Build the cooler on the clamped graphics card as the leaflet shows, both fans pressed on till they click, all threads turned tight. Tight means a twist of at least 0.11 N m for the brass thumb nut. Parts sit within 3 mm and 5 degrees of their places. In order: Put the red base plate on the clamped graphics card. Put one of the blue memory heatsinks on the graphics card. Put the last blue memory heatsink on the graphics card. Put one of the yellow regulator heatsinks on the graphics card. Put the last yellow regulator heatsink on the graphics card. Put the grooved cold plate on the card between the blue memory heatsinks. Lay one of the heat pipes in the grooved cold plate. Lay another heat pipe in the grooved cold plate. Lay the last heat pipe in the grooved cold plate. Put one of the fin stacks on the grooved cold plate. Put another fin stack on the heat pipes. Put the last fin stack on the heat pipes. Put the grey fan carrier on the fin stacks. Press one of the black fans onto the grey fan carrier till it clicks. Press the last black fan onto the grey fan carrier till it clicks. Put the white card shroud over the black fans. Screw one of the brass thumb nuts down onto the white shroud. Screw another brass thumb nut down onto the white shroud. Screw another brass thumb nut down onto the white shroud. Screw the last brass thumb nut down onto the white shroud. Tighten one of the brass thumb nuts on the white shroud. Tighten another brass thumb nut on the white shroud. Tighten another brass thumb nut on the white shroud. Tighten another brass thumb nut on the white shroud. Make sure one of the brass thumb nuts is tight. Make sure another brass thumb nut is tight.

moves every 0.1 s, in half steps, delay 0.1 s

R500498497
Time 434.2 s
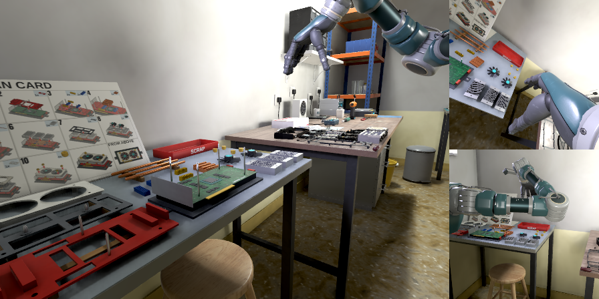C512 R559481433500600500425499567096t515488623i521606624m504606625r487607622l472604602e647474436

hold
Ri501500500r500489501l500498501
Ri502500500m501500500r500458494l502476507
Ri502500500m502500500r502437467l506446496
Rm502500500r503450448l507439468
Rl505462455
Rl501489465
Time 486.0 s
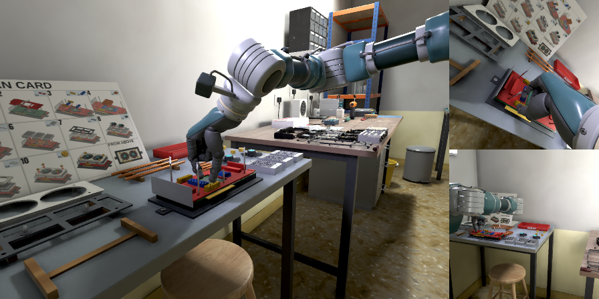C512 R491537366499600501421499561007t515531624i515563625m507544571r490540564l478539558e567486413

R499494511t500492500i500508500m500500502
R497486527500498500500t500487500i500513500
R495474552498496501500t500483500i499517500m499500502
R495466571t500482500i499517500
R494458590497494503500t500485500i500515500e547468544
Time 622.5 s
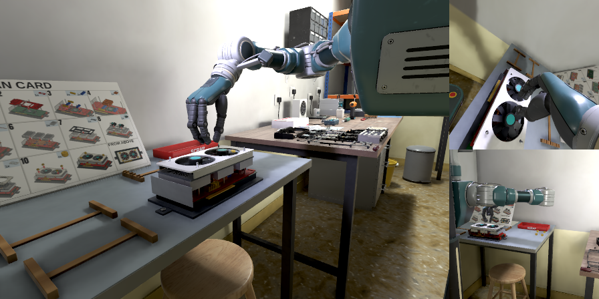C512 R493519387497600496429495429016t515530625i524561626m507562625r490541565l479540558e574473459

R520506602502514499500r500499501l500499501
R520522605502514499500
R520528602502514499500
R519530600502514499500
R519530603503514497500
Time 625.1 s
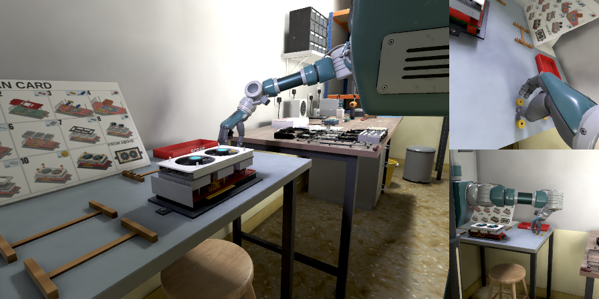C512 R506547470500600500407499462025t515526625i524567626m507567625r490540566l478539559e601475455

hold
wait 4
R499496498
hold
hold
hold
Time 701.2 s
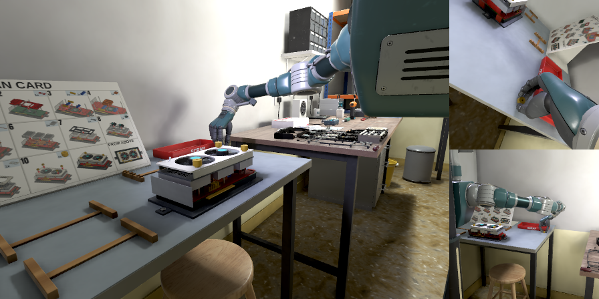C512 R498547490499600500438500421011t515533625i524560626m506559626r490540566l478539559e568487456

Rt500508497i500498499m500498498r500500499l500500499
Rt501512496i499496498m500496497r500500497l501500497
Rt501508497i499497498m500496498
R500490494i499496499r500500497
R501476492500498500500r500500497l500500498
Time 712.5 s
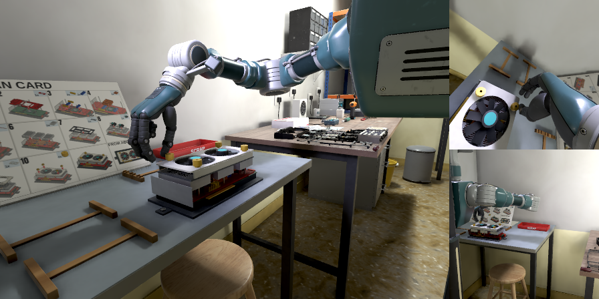C512 R468527372500600499431499427021t509531623i523567625m506567625r490540566l478539559e541487448

R520500474t506493502
R507502465t508498501
R494502463t509502500
R478500474t507507500
R466500495t504510499
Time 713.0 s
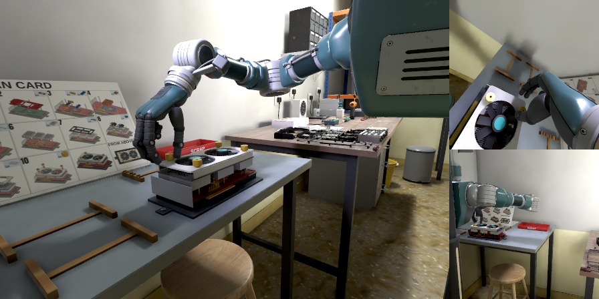C512 R470527366500600499431500427034t516518625i523567625m506567625r490540566l478539559e537488446

R470500518t501508499
R485500532t496506499
R506500532t494503499
R523500523t493498500
R529502509t494493501e523490514
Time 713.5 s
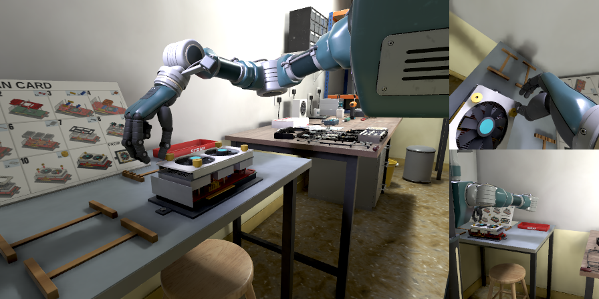C512 R465527370500600499431499427016t517536622i523567625m506567625r490540566l478539559e539488447

R530500498t497488503e516494510
R528502486t500485504e510500505
R526504478t504482505
R516504467t509480505
R505506463t514479505
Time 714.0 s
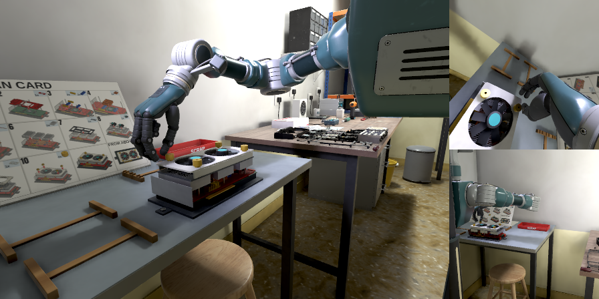C512 R469526370499600500431499427016t502536621i523567625m506567625r490540566l478539559e540487448

R490506474t519480504
R481508490t524485504
R485508510t527490503
R497508524t525495501
R514508525t522497500
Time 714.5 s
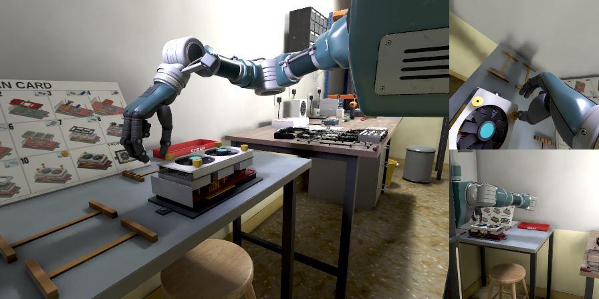C512 R464526369500600500432500427032t512520625i523567625m506567625r490540566l478539559e537487446

R529508517t517496500
R538508504
R540508491t512488501
R537508478t513485502
R530510468t515486501
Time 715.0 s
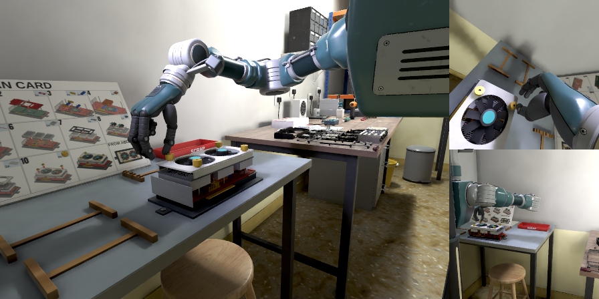C512 R468525372499600500431499427028t517524624i523567625m506567625r490540566l478539559e541487448

R507510465t503498500
R488502468t490506500
R476500481t487509500
R467498499t490508499
R475498520
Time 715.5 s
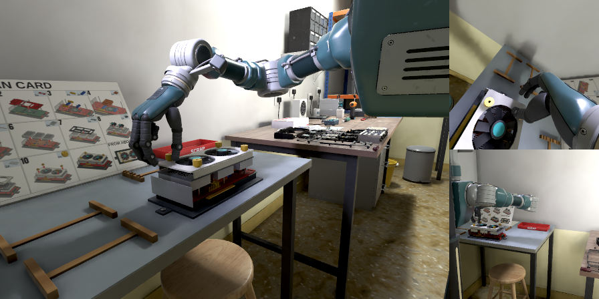C512 R468527366501600499431500427028t519524625i523567625m506567625r490540566l478539559e536488445

R485500532t495501499e511490509
R506500532t494499500
R521500524t494495501
R529500509t496492502
R529502496t500490502
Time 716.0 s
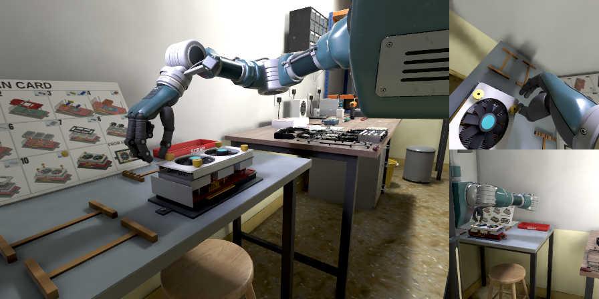C512 R466526372500600499431499427019t511533623i523567625m506567625r490540566l478539559e540487448

R525502483t503490502
R520500474t507493501
R508500467t509498501
R494500463t508502500
R476500476t505505500
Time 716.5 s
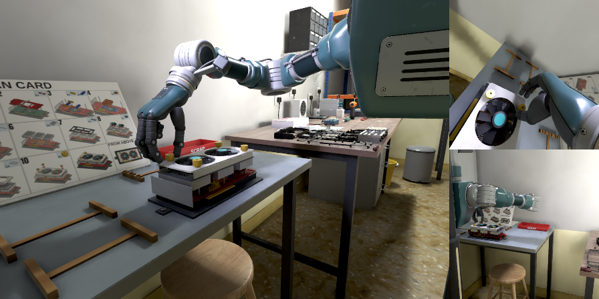C512 R470527368500600499431500427034t515518625i523567625m506567625r490540566l478539559e539487447

R466500498t502506500
R473498521t499505500
R488498532t495503499
R506500532t493500499
R521502524t492496500
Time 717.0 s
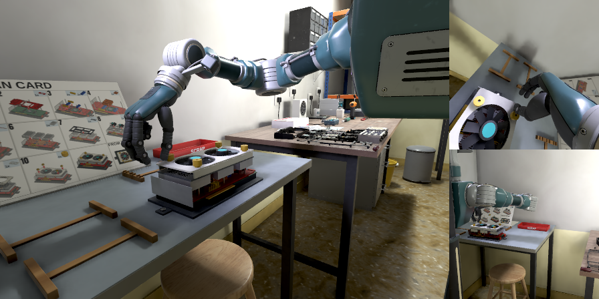C512 R465526369500600499431500427019t520533623i523567625m506567625r490540566l478539559e538487446

R528502510t493491502
R530500501t497486503
R531502496t501484504
R530502498t505484504
R523504501t509488503
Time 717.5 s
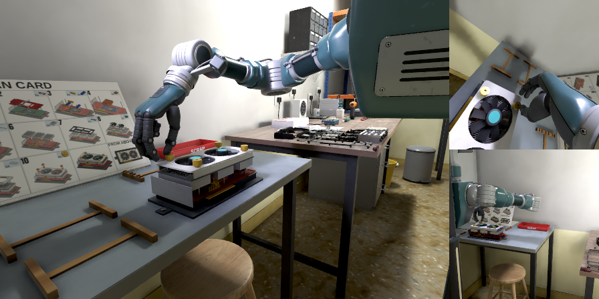C512 R470526372500600499431499427026t508525624i523567625m506567625r490540566l478539559e543487449

R508500506t505499500
R500500506t502505499
Rt500506499
R502500499t500505499
hold
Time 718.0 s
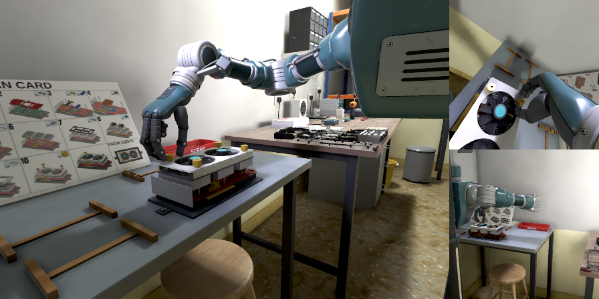C512 R472527373500600499431500427027t515524625i523567625m506567625r490540566l478539559e544487450

hold
R494500490
R487500482
R492500475
R502500475t500501500
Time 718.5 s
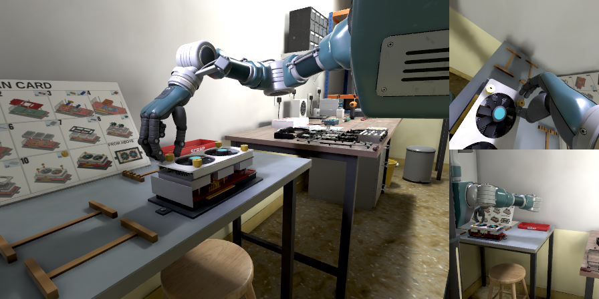C512 R470527371500600499431500427029t515523625i523567625m506567625r490540566l478539559e542488448

R501500467t501505500
R489500467t501506499
R475498477t500508499
R466498498t499506499e481492490
R473498518t499501500
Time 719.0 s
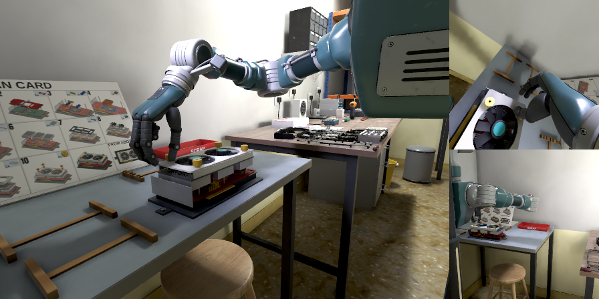C512 R467527366501600499431500427024t516528624i523567625m506567625r490540566l478539559e536488445

R489500530500500500500t499499500
R509500529t500498500
R521500521t499494501
R526498509t498489502
R530500498t500485503
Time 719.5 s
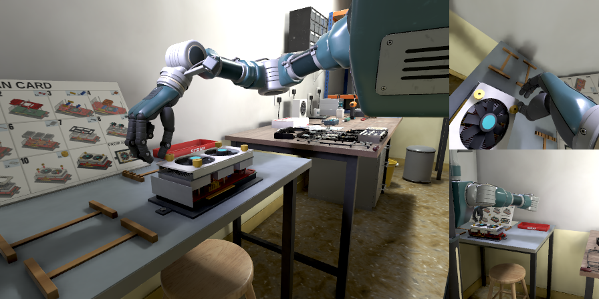C512 R466526371500600499431499427015t513537621i523567625m506567625r490540566l478539559e540487448

R529502485t503483504
R526504475t507480504
R515508466t511480505
R501510462t516484504
R480512475t516491502
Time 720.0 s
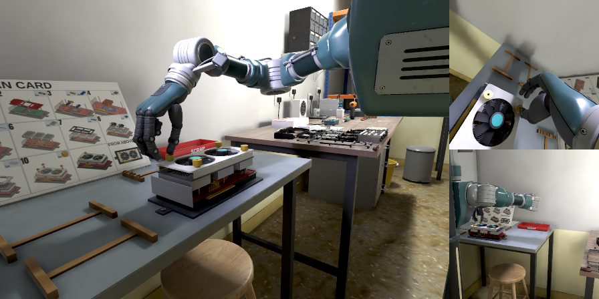C512 R470525368499600500431499427031t508521624i523567625m506567625r490540566l478539559e538487447

R469514495t515497501
R475514514t514505500
R490512525t508512500
R507512526t502516499
R521512518t497516499
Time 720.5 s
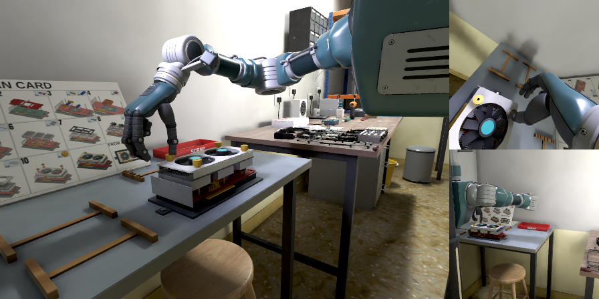C512 R465525370501600500431501427038t526514625i523567625m506567625r490540566l478539559e537486446

R527512506t494514499
R526512496t493510499
R524512495t494506499
R523512499t495504500
R517510504t496502500
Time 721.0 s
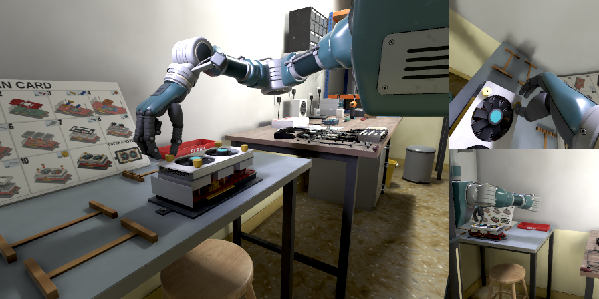C512 R470525372501600500431500427021t517531623i523567625m506567625r490540566l478539559e542487449

R509510508t498498501
Rt498495501
Rt498491502
R503508500t497489503
Rt497487503
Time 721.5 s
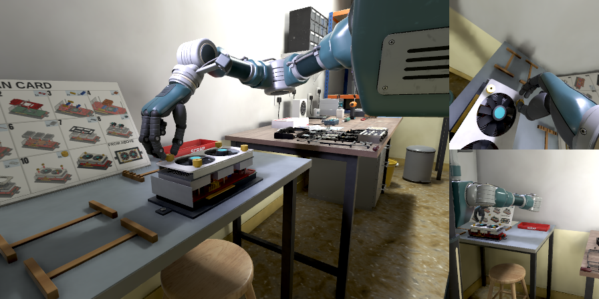C512 R471526373500600499431500427017t516535622i523567625m506567625r490540566l478539559e544487449

Rt498489502
Rt500498500
Rt501502499
R503498495
hold
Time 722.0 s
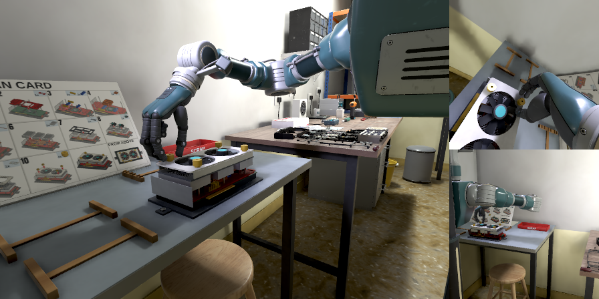C512 R472527373501600499431500427027t514525625i523567625m506567625r490540566l478539559e544487449

hold
hold
R502484499
R502468499e498480504
R500460497e495474504
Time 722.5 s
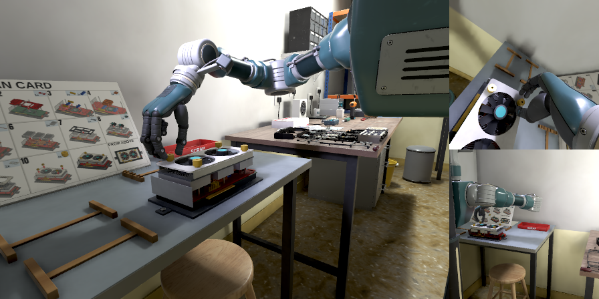C512 R472524373500600499431500427026t514526624i523567625m506567625r490540566l478539559e544486450

R500466497
R502480496
hold
R500498497
hold
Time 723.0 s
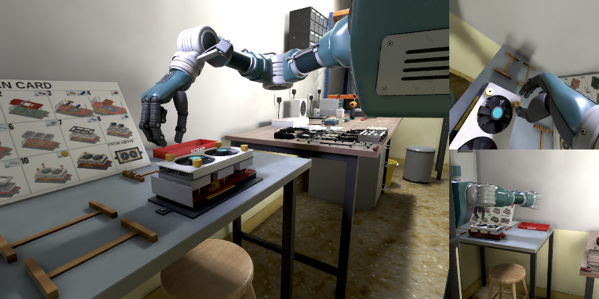C512 R472519373500600499431500427026t514526624i523567625m506567625r490540566l478539559e543483450

hold
hold
hold
R502502499
R500502500
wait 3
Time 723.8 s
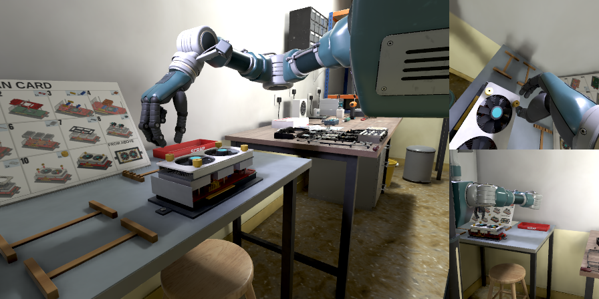C512 R472519373501600499431500427026t514526624i523567625m506567625r490540566l478539559e543483450

B496500500
B484500500
B466499500
B451499499
B445499499
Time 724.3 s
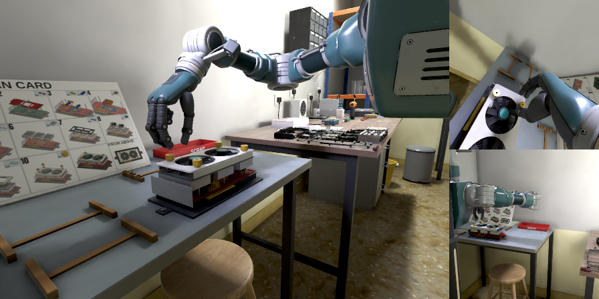C512 R481519368501600499431500427026t514526624i523567625m506567625r490540566l478539559e553483445

B449499499
B462499500
B480499500
hold
R494502500
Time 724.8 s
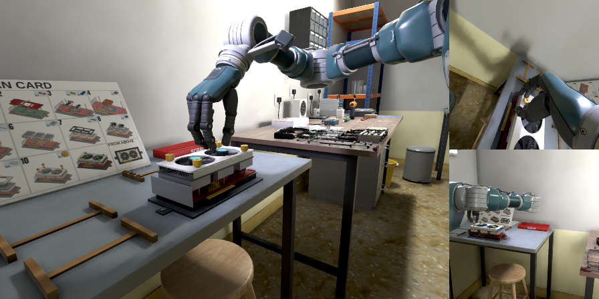C512 R497519361500600499431500428026t514526624i523567625m506567625r490540566l478539559e568483438

hold
hold
hold
hold
hold
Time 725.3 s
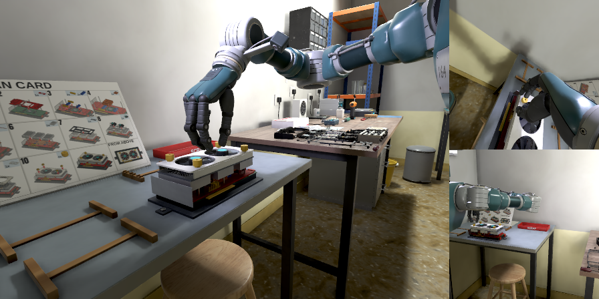C512 R496519361500600499431500427026t514526624i523567625m506567625r490540566l478539559e567483438

hold
hold
R490500504500496500500i500501500m500501500
R475500511500492500500
R453500520500488500500
R439500527500484500500
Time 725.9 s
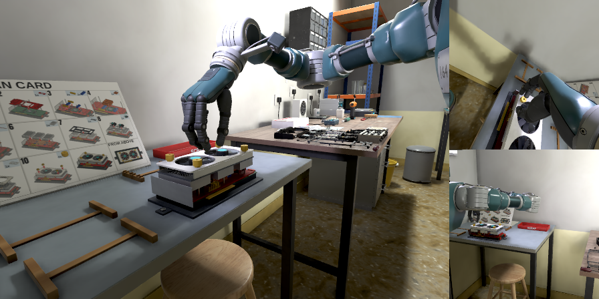C512 R493519363501600499434500425027t514526624i523568625m506568625r490540566l478539559e565483437

R424506535501478502500
R419512539501476502500
R428522534501478502500
R445530525500482503500
R469532514500486503500
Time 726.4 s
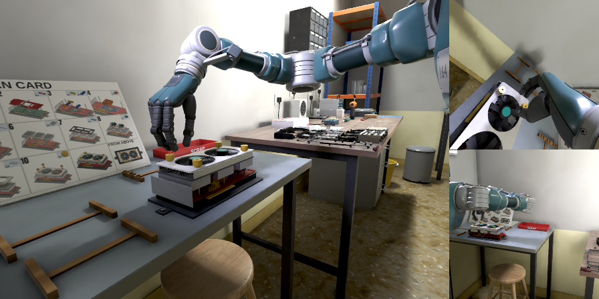C512 R475522372500600500448500414027t514526624i523568625m506568625r490540566l478539559e555486430

R488526505501492502500
R497514500501496502500
hold
hold
hold
